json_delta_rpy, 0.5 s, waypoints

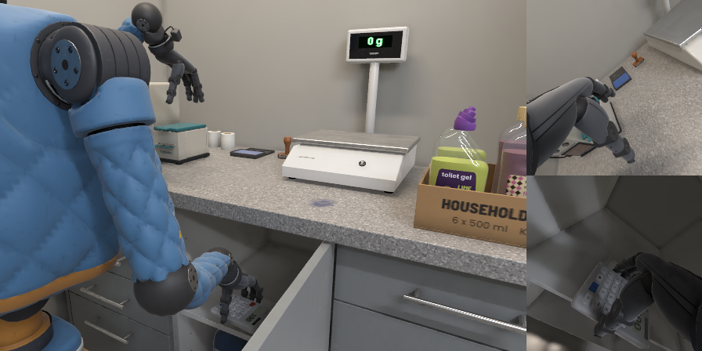R 444 -213 575, 2 5 -100, 100 -5 2, 96, tips 17 -12 122, 29 101 124, 6 100 124, -17 100 122. L 511 -2 1124, 0 0 -100, -100 0 0, 96, tips 17 13 122, 29 -106 123, 6 -107 125, -18 -107 121. Camera -283 -700 1173, 84 47 -25, 49 -87 1

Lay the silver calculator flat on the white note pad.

{"right": {"position": {"x": 74.7, "y": -14.1, "z": -23.5}, "rotation": {"roll": -0.3, "pitch": -0.6, "yaw": -5.4}, "grip": 0.85, "thumb": {"thumb_x": 1.0, "thumb_y": 27.1, "thumb_z": 4.0}, "index": {"index_x": -0.9, "index_y": -17.3, "index_z": 2.2}, "middle": {"middle_x": 0.0, "middle_y": -9.7, "middle_z": 0.3}, "ring": {"ring_x": -0.1, "ring_y": -3.5, "ring_z": 0.7}}, "left": {"position": {"x": -0.3, "y": -0.1, "z": 0.2}}}
